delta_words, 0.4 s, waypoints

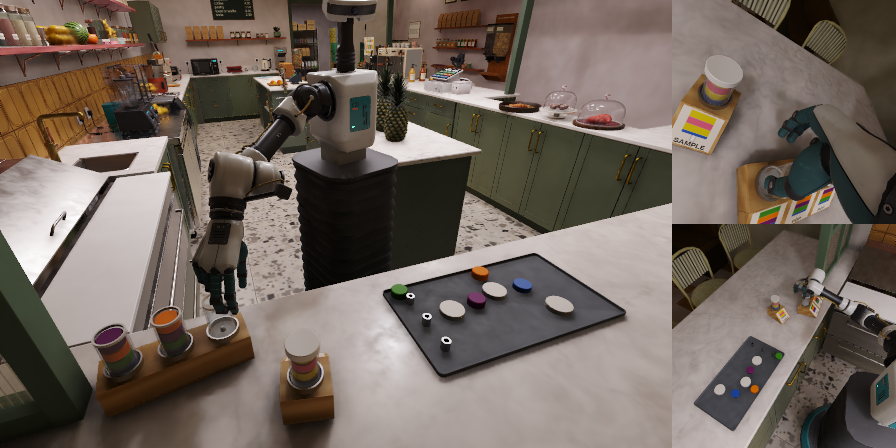R -193 407 480, 0 100 -1, -8 -1 -100, 55, tips 15 12 125, 24 82 125, 6 82 125, -10 40 66, -21 39 59. Base. Camera 580, -1 48 88, 100 2 0

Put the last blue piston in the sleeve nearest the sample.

R right 139 down 67 away 59 ccw 12 close 1t500501500i500500500m500500500l500500500 B500500500
